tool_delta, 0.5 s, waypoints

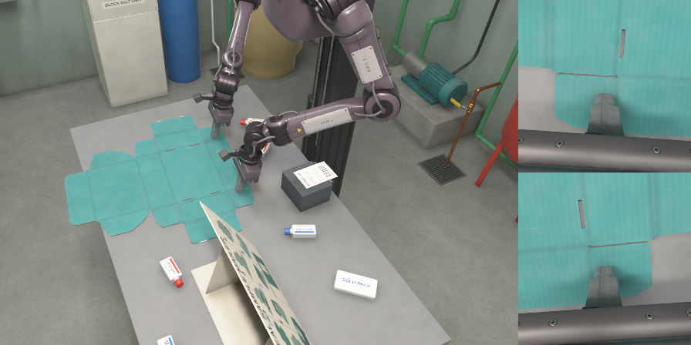R -121 1101 1301, -23 97 -9, -34 1 94, 0. L -26 1101 1041, -23 97 -8, -34 0 94, 0. Base. Camera 1118, 2 70 71, 100 -3 0

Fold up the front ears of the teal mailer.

R500530503495499517500 L544531513495500517501 B500500500
